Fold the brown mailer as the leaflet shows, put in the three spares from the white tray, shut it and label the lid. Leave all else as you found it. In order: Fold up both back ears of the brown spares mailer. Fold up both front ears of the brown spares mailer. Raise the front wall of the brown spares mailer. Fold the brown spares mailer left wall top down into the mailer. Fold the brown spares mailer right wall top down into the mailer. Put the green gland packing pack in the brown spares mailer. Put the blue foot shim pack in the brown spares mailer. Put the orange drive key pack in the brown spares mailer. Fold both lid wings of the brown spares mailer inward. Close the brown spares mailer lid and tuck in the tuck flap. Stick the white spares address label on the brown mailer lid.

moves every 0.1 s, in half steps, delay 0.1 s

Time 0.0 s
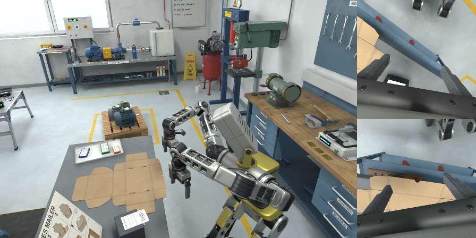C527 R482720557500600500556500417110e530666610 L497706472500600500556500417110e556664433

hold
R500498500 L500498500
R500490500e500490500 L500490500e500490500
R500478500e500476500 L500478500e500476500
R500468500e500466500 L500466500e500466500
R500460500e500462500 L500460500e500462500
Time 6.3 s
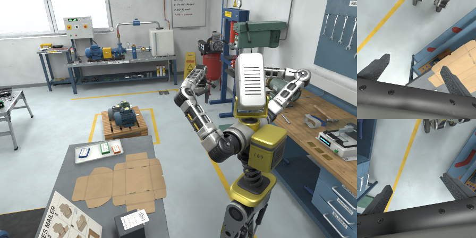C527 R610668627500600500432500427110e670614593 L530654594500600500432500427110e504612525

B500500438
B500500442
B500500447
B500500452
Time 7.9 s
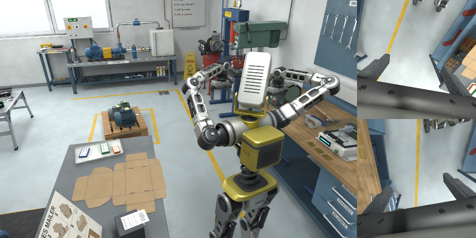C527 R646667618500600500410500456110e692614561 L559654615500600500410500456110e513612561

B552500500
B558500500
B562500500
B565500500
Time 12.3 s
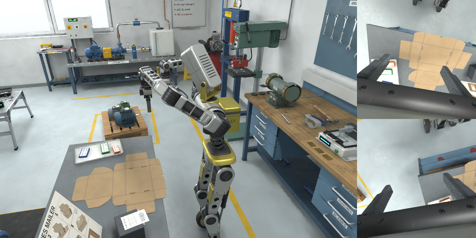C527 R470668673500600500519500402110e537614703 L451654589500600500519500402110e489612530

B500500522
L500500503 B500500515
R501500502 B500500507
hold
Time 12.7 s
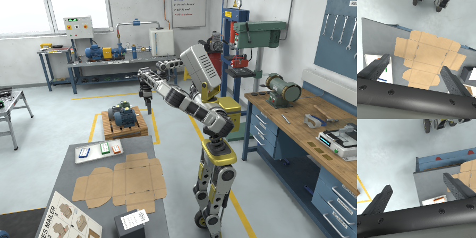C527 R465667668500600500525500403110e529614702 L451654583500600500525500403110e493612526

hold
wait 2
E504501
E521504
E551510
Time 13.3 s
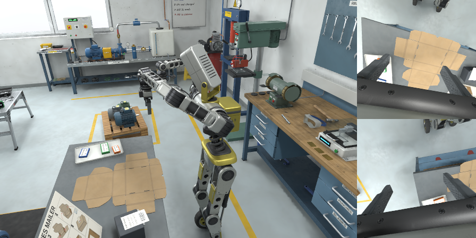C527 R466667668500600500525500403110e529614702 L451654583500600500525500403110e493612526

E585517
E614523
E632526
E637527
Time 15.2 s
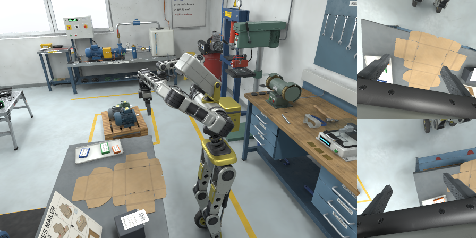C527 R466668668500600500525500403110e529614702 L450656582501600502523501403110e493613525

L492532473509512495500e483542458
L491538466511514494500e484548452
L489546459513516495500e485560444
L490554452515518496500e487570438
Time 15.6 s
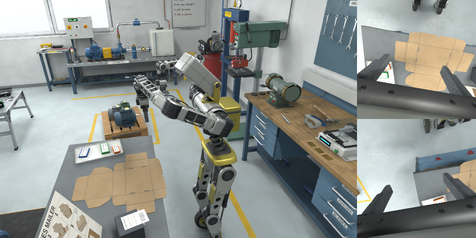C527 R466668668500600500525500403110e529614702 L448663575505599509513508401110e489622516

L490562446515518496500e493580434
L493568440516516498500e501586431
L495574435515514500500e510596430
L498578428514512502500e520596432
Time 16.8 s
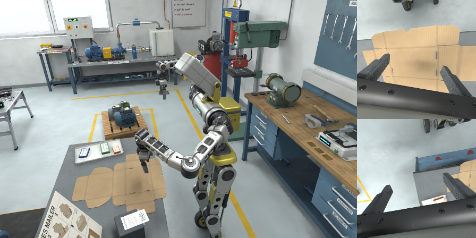C527 R466667668500600500525500403110e529614702 L454713527504597526488526404110e509676476

L544554427488502503500e567532474
L543546434488504502500e561522478
L540538443488504502500e554514482
L534530451488504502500e545510487
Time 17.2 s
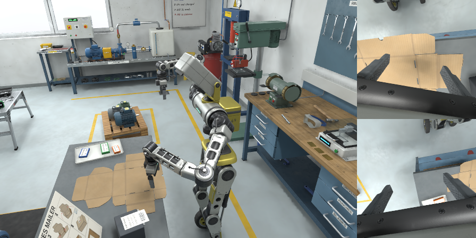C527 R466668668500600500525500403110e529614702 L464724511502598517485517403110e524684470

L529522462489504500500e534506491
L522514474492502499500e522502494
L513508486e512502497
L505504493
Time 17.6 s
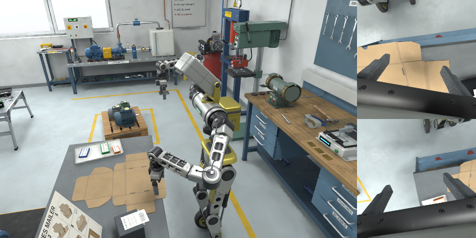C527 R466667668500600500525500403110e529614702 L469729504502599511483511402110e532685467

hold
hold
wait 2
R500498500499502502500
R501496498497504501500
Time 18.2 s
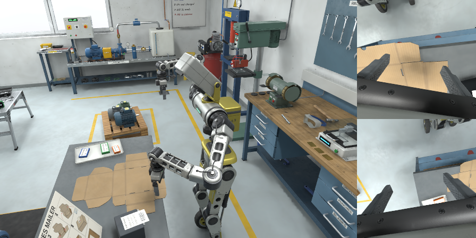C527 R465667668500600500525500403110e529614702 L469729504502599511483511402110e533685467

R502494496497508503500e503512508
R502494496496510505500
R502492494493512506500e507522514
R503490493493514506500e506526516
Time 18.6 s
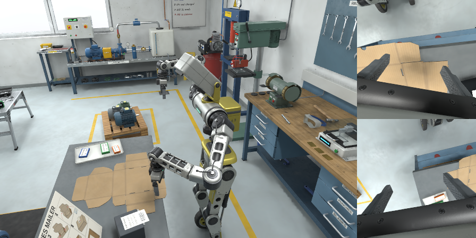C527 R466666668497600497518498402110e531616703 L469729504502599511483511402110e533685467

R503488493492516508500e506530516
R503484493490518509500e508532517
R504482491488520508500e506536518
R505482489488522508500e503540519
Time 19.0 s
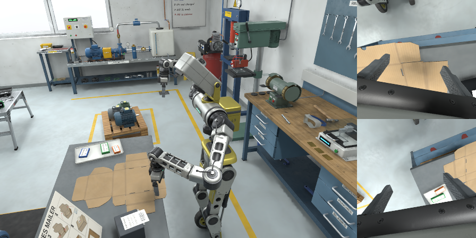C527 R467663666490599491506492401110e532622706 L469729504502599511483511402110e533685467

R504480486487524510500e501542518
R504478486485524509500e499542517
R506476485485524511500e495548517
R506474485483524510500e488552517
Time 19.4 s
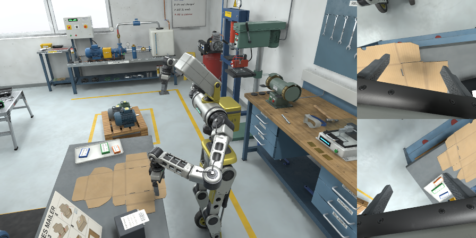C527 R467658663481597483489481402110e533631710 L469729504502599511483511402110e533685467

R507472483483526510500e485550515
R508470482481526509500e480544511
R509468480480526511500e472546510
R510468481480526511500e471542507
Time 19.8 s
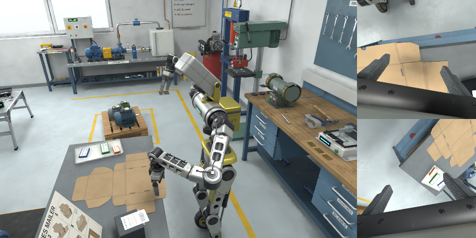C527 R469652659469592475473466410110e530642713 L469729504502599511483511402110e533685467

R510466482480526511500e462536503
R512462481480524511500e458530502
R514462482480524511500e457522499
R517460481479526513500e451520499 L500500500
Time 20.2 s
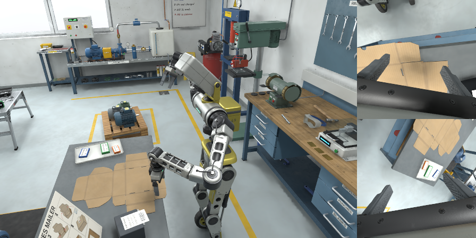C527 R472644655455584469460451423110e522650715 L469729504502599511483511402110e533685467

R519458482477526512500e450512496
R519460482477524512500e453502493
R517460481479522513500
R505458472483518514500e434480481
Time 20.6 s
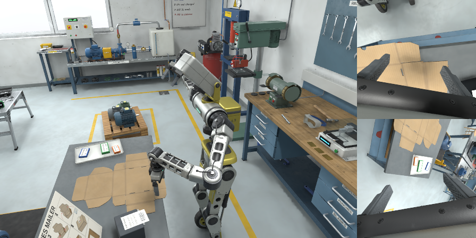C527 R476635651441573466453435440110e512653713 L469729504502599511483511402110e533685467

R474468454494506508500e420460468
R431496433514484497500
R397536419531464487500
R390572416538454482500
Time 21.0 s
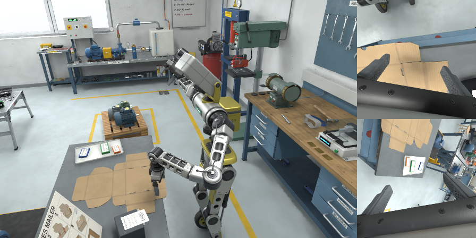C527 R466631640440573466457435437110e495646707 L470729504502599510483511402110e533685467

R401594421536454483500
R416610427533454484500
R432622430530454485500
R446632433528452486500e444554448
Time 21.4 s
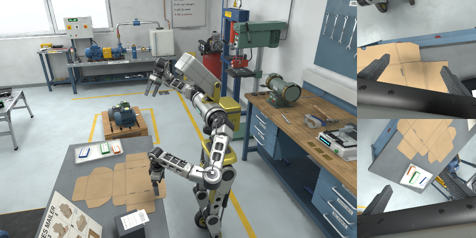C527 R446653623463588471476461411110e477648696 L469729504502599510483511402110e533685467

R461636438525454487500
R477638442522456485500
R492634447519456486500
R503630451516456487500e479564458
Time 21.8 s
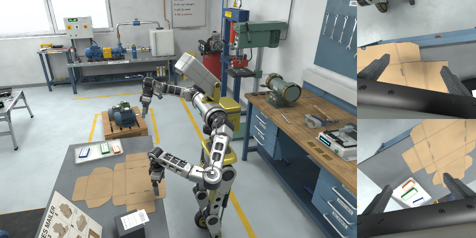C527 R439681610482596479505479402110e466659685 L469729504502599510483511402110e533685467

R512624457514460488500e486566461
R520616463511462489500e492558464
R527602468510466491500e496552468
R529590473508470492500e500550470
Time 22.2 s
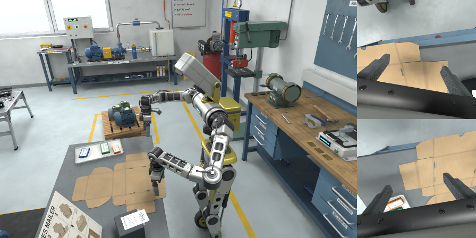C527 R442708600496599485532488406110e462672676 L469729504502599510483511402110e533685467

R529578478505472493500e502542475
R528566479505476493500e502536479
R524552484504480495500e503528482
R521540487502486496500e505522487
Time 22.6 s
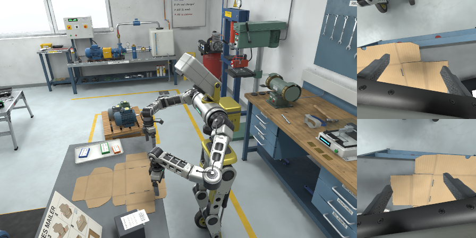C527 R448724595503599490550490414110e462682670 L469729504502599511483511402110e533685467

R515528491501490498500e503516493
R510516496501494498500
R503506499
hold
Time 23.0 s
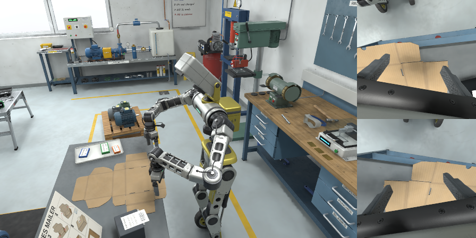C527 R451729594506599491555490417110e463686668 L469729504502599511483511402110e533685467

R500500500500500500500
hold
R500502500500502500460 L500502500500500500460
R500516500500514500460 L499518502500486500460
R501536498500528500460 L498536506500470500460
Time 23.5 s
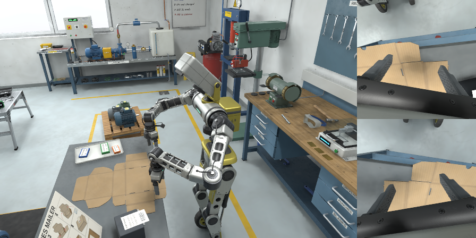C527 R450729594506599491554489416081e463686668 L469729504502599511484511402084e533685467

R500546496500536500474 L497546507500464500474
R500548496500538500500 L499548508500464500500
R501560494500534500500 L498560510500468500500
R501570492500526500500 L498570510500472500500
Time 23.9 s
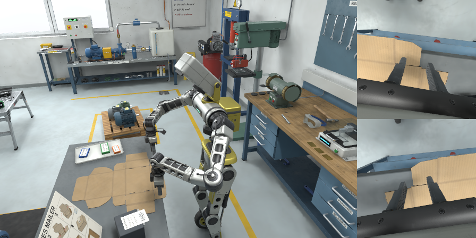C527 R450740593503599490530490405044e465690668 L469739505499599511510511401044e534689468

R503558493500514500500 L499558508500482500500
R502536496500506500500 L498536504
R500516500 L500516500499500502500
hold
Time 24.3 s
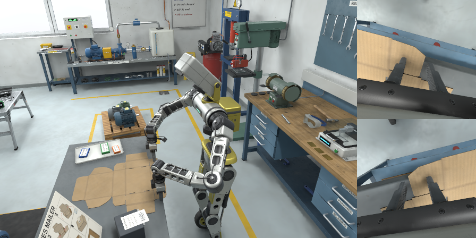C527 R451750592503599490520490403044e468696667 L469750507498599510521511403044e535694471

hold
R501504494 L499502506
R503502488 L499502513
R503502484 L497502516
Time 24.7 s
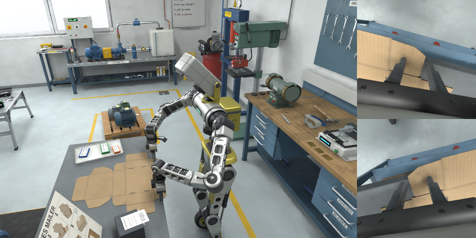C527 R451750592502600491520491402044e468696667 L469750507498600509521510403044e535694471

R502502486 L496502514
R502502490 L498502510
L499502508
R502500505 L502500516
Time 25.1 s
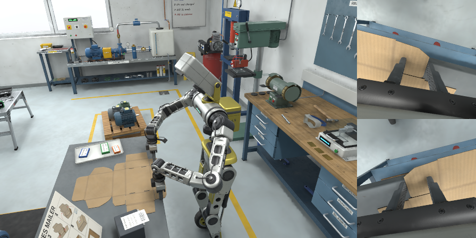C527 R451750590502600491520491402044e467696665 L468750509498600509521509403044e534695471

R505500519498496499500 L506500527
R507500535498496499500 L512500544502498501500
R506500548498496499500 L515500556502496501500
R504500552498496499500 L515500561503496499500
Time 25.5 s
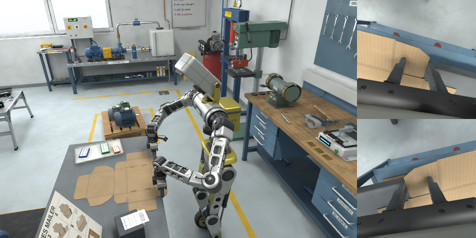C527 R452750595502600490522490403044e469696669 L470750515497600509522509403045e533696472

R506500548498496499500 L514500558503496499500
R505500539 L512500549
R503500528500498500500 L509498534
R500498520 L507496514502500501500
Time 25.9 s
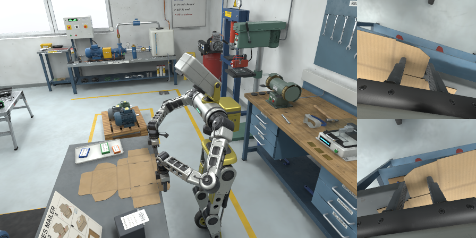C527 R453750605503599490524490404044e473693679 L473750525498600509525509404044e531700476

R495492517 L503490493
R481468524 L497466472
R466444529 L486444457
R440454533 L467454440
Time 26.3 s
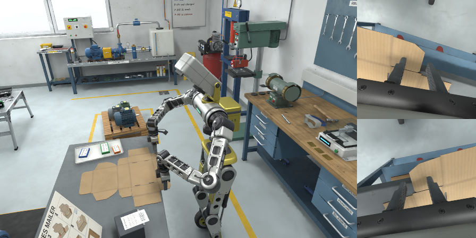C527 R450745610502599490525490404044e474690682 L473745522497599510525510404044e532698475

R419476537e490472504 L448476428
R410488538e487476499 L442488423
R410488538 L442488423
R412488539 L442488423
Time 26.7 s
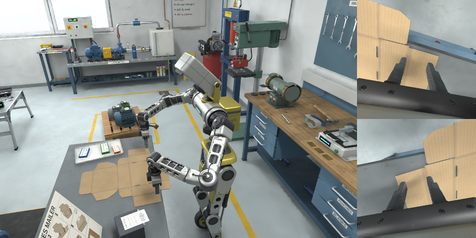C527 R433740618503599490525490404044e472684684 L462740507498599510525510404044e529693472

R417488536 L444488426
R448492521 L467492455
hold
L501500498
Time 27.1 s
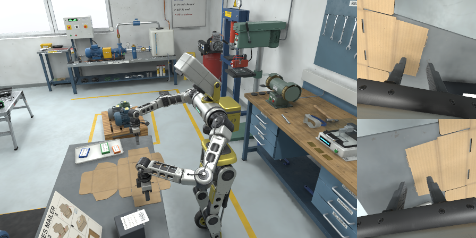C527 R419738624503599490525489404044e469682681 L453737495498599510524511404044e524690473

hold
R500502500500500500500
hold
R501522498 L500522504
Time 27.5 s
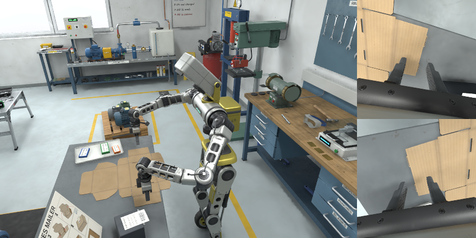C527 R419738624503599490525490404044e469682681 L453738495497599510525510404044e524690473

R500562489 L499562508
R501574487 L498574510
R501552492 L498552506
R501524498 L499524502
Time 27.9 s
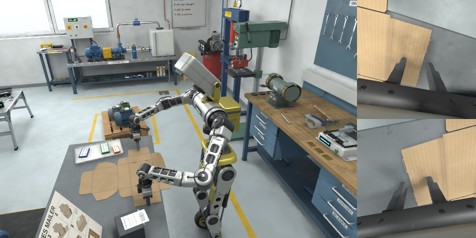C527 R420749622503599490525490404044e469686678 L452749496498599510524510404044e524693475

hold
R500508500
hold
hold
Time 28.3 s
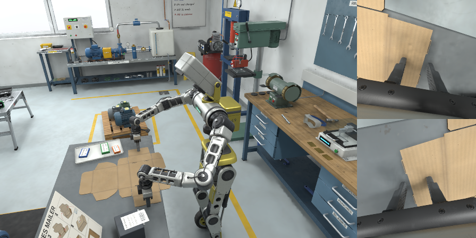C527 R420750622502599490525490404043e469687678 L452750496497600509525510404044e524694475

R501506494 L499504508
R503504488 L496502514
R503504484 L497502518
R505504483 L496502516
hold
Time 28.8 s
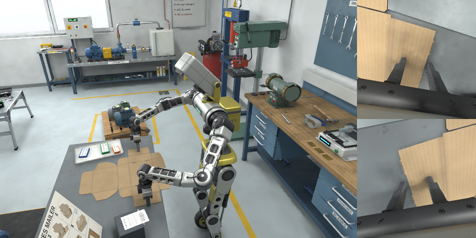C527 R420750621502600491524491403045e469687677 L452750498497600509525509404044e523695476

R504502491
R503498493 L498498504
R503494493 L498492504
R500486496 L498486504
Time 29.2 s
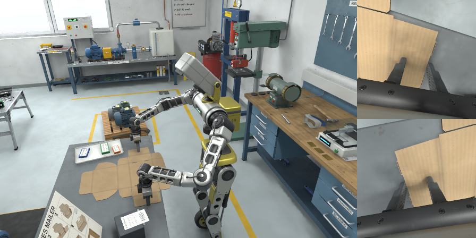C527 R420750620502600491525491404044e468688677 L452750498498600509525509404044e523695476

R501480494 L498480506
R501474492 L498474506
R503472493 L497472507
R503480493 L499480508
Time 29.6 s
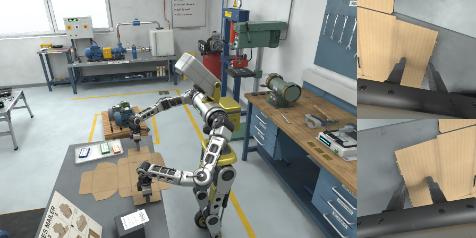C527 R420747619503600491525490404044e468686677 L452746499498600509525509404045e523694476

R501492494
hold
hold
R503482488496498500500 L495482511504500502500e495490496
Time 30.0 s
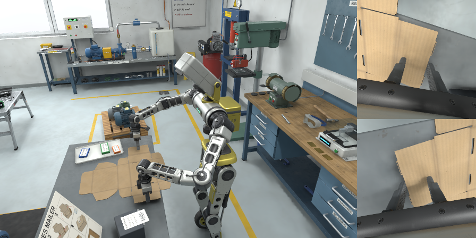C527 R420744619503600491525490404044e468686677 L452744499498600509525509404045e523693475

R504464480494498499500 L494466519506500501500
R506460476492500499500 L494462524510500502500
R507468475491500496500 L493468525512500503500
R507474475489500495500 L493474525512500503500
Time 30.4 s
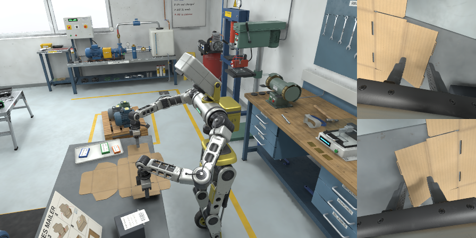C527 R421738616503599488525487404045e467684677 L451738502497599513525513404045e522691475

R506476476488500497500 L493478525511502505500
R504480484492500499500 L495480517507500503500
R504488491494500498500e498492504 L498488510
R498504504500500500500 L500504496500500500500
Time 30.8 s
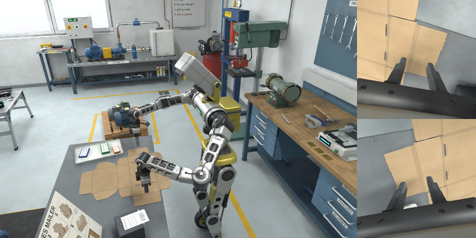C527 R422733612505598481525480405044e467684677 L450733506495598519525520405044e521691475

R494522519506500502500 L504520480494500498500
R493532527508500501500 L507532473493500497500
R492534529510500502500 L508534471492500499500
R493530527509500504500 L509530473490500498500
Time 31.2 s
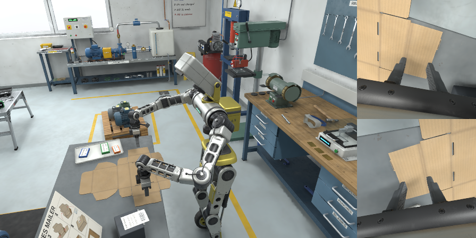C527 R421738616504599485525484404044e467684678 L451738502496599515525516404044e522691475

R489520521507500503497 L502520475490500498496
R464498502 L469498480
R440478479502500501500 L436478488
R434472457 L420474503
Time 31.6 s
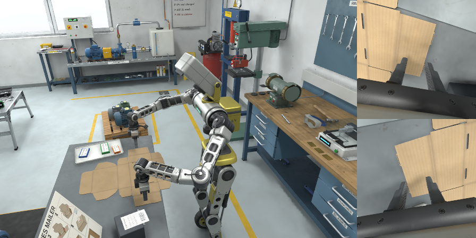C527 R415740618503599489525489404041e466684676 L447740497497599510525511404040e521691475

R443478441 L422480521
R452484429 L423482537
R459490424 L427488545
R463504428 L433504545
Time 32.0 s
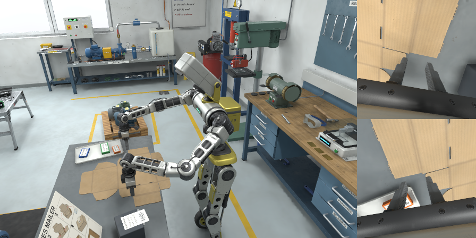C527 R403736605503599489525489404041e458682659 L430736503497599510525511404040e505688485

R468516438 L440516538
R482514462 L464512524
R495504487 L488504508
hold
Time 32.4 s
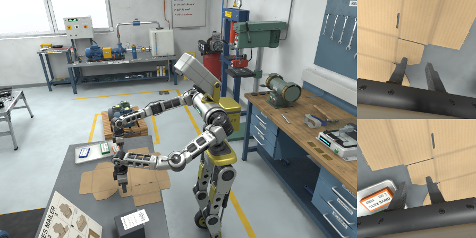C527 R398738594503599490525489404041e455680642 L420738509498599510525511404040e493684497

hold
R497542503 L500544500
R496580505 L499580502
R500570500501498498500 L500568504
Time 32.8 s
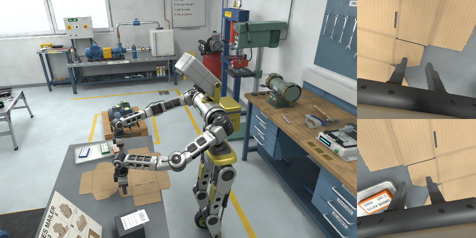C527 R398744595503599490525489404041e455681641 L420744510497599510525511404040e494685498

R502532496 L499532506
R504508491 L498510510
R505504487 L497504512
R505504483 L496504516
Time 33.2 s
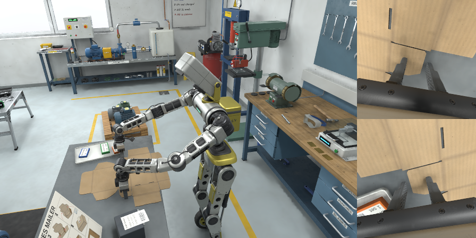C527 R398750594503599490526490404041e456684637 L420750511497600509525510404040e493688502

R505504483 L495502517
R504504486 L496502514
R504502491
R504494491 L498492506
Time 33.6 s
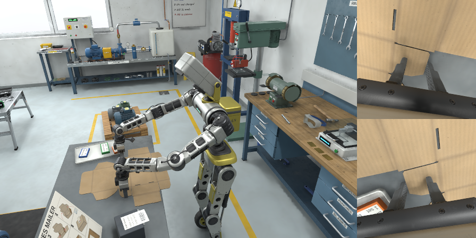C527 R398750593503600491525491404042e456684636 L419750513497600509525510404041e492688503

R504482491 L498482506
R503470488496500500500 L498470510504500502500
R504466486494500499500e495486513 L497466512506500501500
R504470484e494484508 L496468514
